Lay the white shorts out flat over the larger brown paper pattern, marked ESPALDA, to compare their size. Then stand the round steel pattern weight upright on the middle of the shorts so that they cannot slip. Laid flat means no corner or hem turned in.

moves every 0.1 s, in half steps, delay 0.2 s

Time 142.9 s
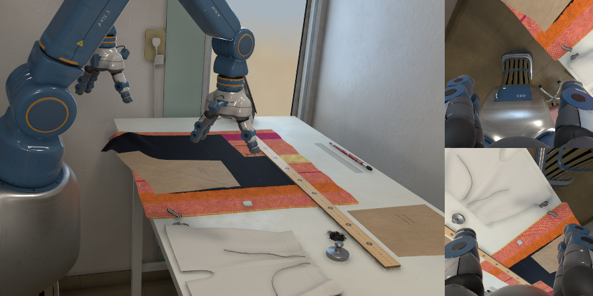C519 R511593527500600500411500546115t500428616i515570617m485570617e464494483 L431582577500600500589500454115t500572616i515429617m485429617e368491551

hold
R500504500 L500504500
R500514500e500516500 L500514500e500516500
R499530498e499532498 L500530500e499532498
R499542498e500542500 L500542500e500542500
R500550500e504544502 L500550500e504544502
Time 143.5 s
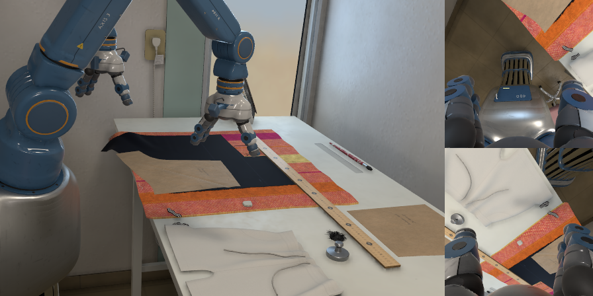C519 R511597527500600500411500546115t500428616i515570617m485570617e465498484 L431586577500600500589500454115t500572616i515429617m485429617e368494551

R500550500e504544502 L499550498e503542501
R500542500e500540500 L499542498e500540500
R500536500e498538501 L499536498e498540501
R499538498e500540500 L498538501e500540500
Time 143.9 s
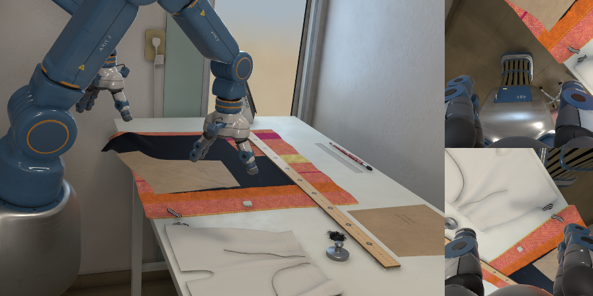C519 R511609527500600500411500546115t500428616i515570617m485570617e465508484 L431598577500600500589500454115t500572616i515429617m485429617e369504551

R499540498e499540498 L500538500e500540500
R500540500e500540500 L502540499e500540500
R500538500e500540500 L500540500e500540500
R500538500e500540500 L497538499e499540498
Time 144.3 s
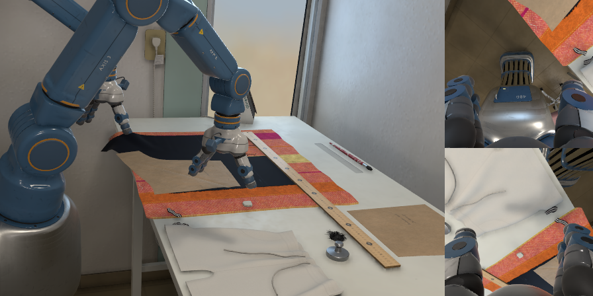C519 R511616527500600500411500546115t500428616i515570617m485570617e465516484 L431605577500600500589500454115t500572616i515429617m485429617e369513551

R500530500e496538498 L499530498e496538498
R500516500e495526496 L500516500e494528499
L500504500
hold
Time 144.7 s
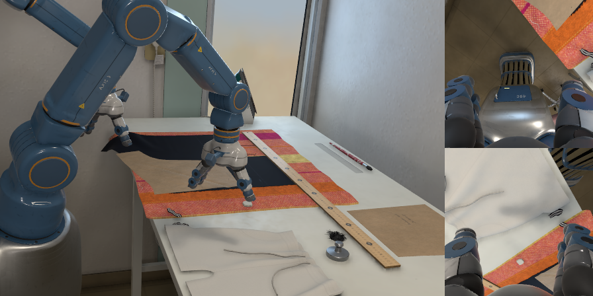C519 R511623527500600500411500546115t500428616i515570617m485570617e464524484 L431612577500600500589500454115t500572616i515429617m485429617e368521551

hold
hold
hold
R506502498500514500500t500504500i500495500m500495500 L512502489500516500500t500495500i500506500m500506500
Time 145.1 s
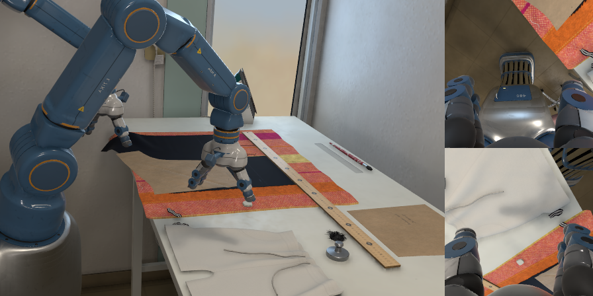C519 R511623527500600500411500546115t500428616i515570617m485570617e464524483 L431612577500600500589500454115t500572616i515429617m485429617e368521551

R514504500500530500500t500511500i500489500m500489500 L526506478500532500500t500489500i500511500m500511500
R524504500502544499500t500511500i500489500m500489500 L541508468501546497500t500488500i500511500m500511500
R529504500501554497500t500510499i500490499m500490499 L549510462501556497500t500490499i500510499m500510499
R531504499501556497500t500510499i500490499m500490499 L551510458501562497500t500490499i500511499m500511499
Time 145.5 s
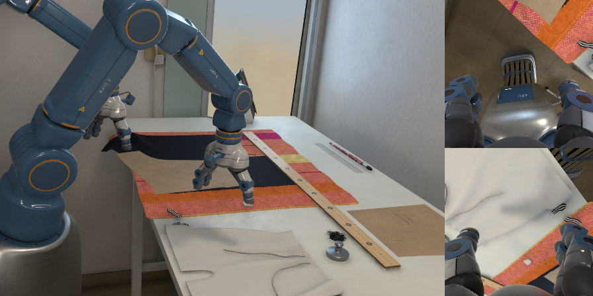C519 R515624527500600500426500567099t500438617i515560618m485560618e466525485 L438613571501600500573499432098t500561616i515440618m485440618e371522551

R531504499502556499500t500511500i500489500m500489500 L551510458501562497500t500489500i500511500m500511500
R531506499502558499500t500511500i500488500m500488500 L551512458502562499500t500488500i500512500m500512500
R531506499502558499500t500512500i500488500m500488500 L553512457503562498500t500488500i500512500m500512500
R531506499502558499500t500511500i500488500m500488500 L553512457502562496500t500488500i500512500m500512500
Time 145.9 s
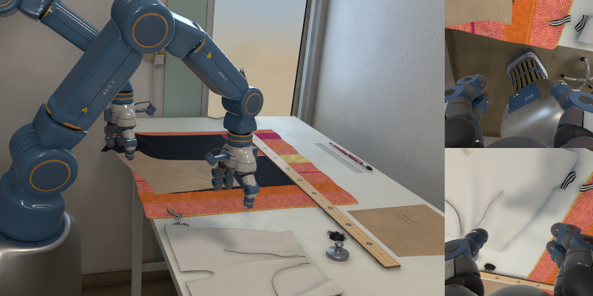C519 R522625527502600501462500592074t500450616i515547618m485547618e469527487 L449616562502600501533500406073t500549616i515453617m485453617e379525552

R531506499502558499500t500511500i500488500m500488500 L551512458501562497500i500508500m500508500
R529506500502558499500t500504500i500498500m500498500 L553514460502562499500t500495499
R531506499502558499500t500506499i500495499m500495499 L553516460503560498500t500498500i500502500m500502500
R531508499502556499500t500503500i500497500m500497500 L551516458503560498500t500497500i500502500m500502500
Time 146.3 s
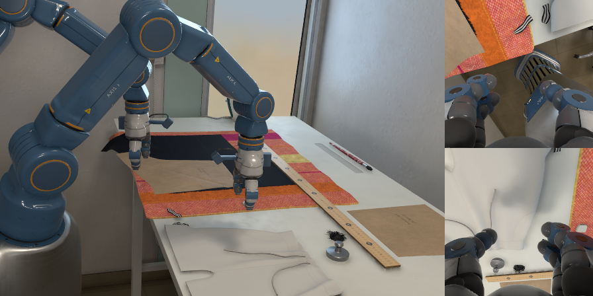C519 R527626526502600501500499600055t500460616i515538618m485538618e472530490 L460618554504600501492501400056t500540616i515461617m485461617e388531551

R531508499502556499500t500502500i500499500m500499500 L551516458503562498500t500490498i500508498m500508498
R531508499503558501500t500509498i500493499m500493499 L551516458503562498500t500498500i500502500m500502500
R531508499503558501500t500502500i500498500m500498500 L551518458503562498500t500496499i500504499m500504499
R531508499502558499500t500504499i500496499m500496499 L551520458503562498500t500502501i500500501m500500501
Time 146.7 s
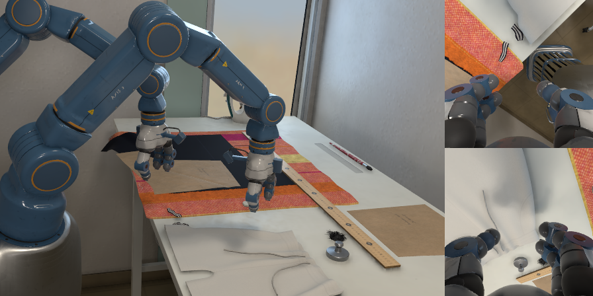C519 R535628526503600501543498590048t500464616i515535617m485535617e475533494 L471622545505600501447504415046t500534615i515466617m485466617e398537550

R529508500503558498500t500509497i500492498m500492498 L551522458503562498500
R529512500503556498500t500499500i500499500m500499500 L550524459503560498500
R531512499502554499500t500497501 L550524459503558498500
R526512499503550501500i500503501m500503501 L546524464505554497500
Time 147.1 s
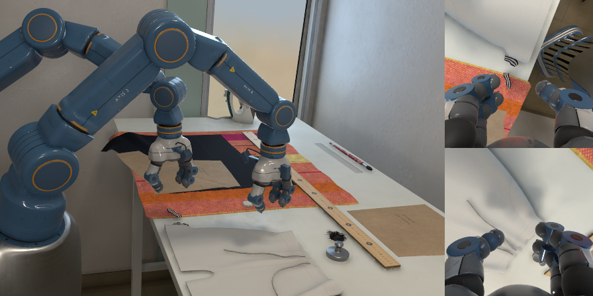C519 R542630526504600501580496559038t500470614i515530616m485530616e479536497 L484628535507600501412507453047t500536616i515466618m485466618e407547548

R522510500503542501500 L538524470503546498500
R516508499502532499500 L528520477503534498500
R512506499502522499500 L519514485503524498500
R506502501502512499500 L511506491502512499500
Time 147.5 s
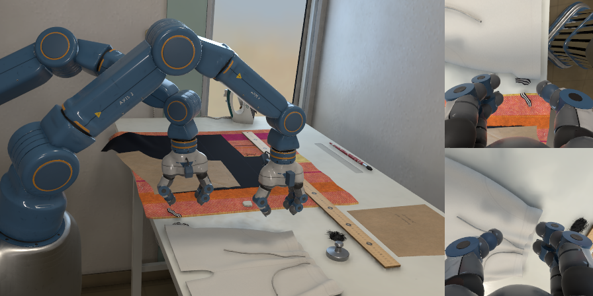C519 R546632526504600501594495535043t500466616i515532617m485532617e481540501 L491632529508600501402508481048t500536616i515466618m485466618e414556544

R502500499
L500498500500500500500
hold
R500504500 L500504500
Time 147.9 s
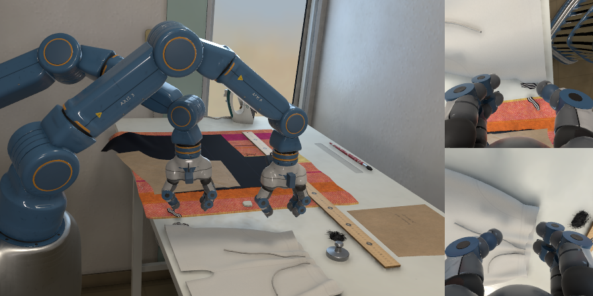C519 R547633526505600502595495530043t500466616i515532617m485532617e482540501 L493633528509600502401509487048t500536616i515466618m485466618e415557543

R500526500 L498526501
R501550502 L498550501e509524511
R501566502 L499566503
R499570503 L498570501
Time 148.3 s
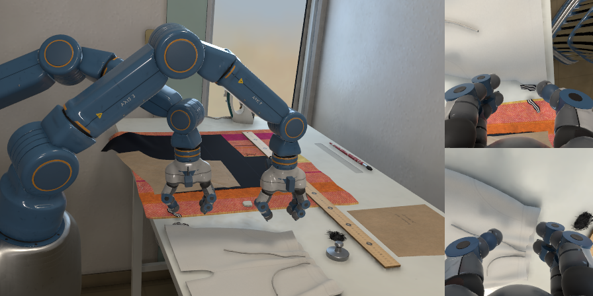C519 R547638526505600502595495530044t500466616i515532617m485532617e484543502 L492638528509600502401509487048t500536616i515466618m485466618e417560544

R498556501 L500558500
R500540500 L500540500
R500520500 L500520500
hold
